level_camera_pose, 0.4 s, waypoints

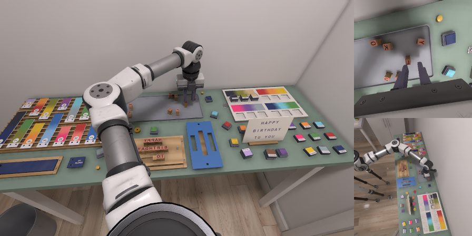R 56 512 585, 1 100 -1, 99 -1 11, 25. Base. Head -13 48. Camera 571, 0 74 67, 100 0 0
R514628396501600499599499511025 B500500500 E500500

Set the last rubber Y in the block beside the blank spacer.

R521629411500600501598500479025
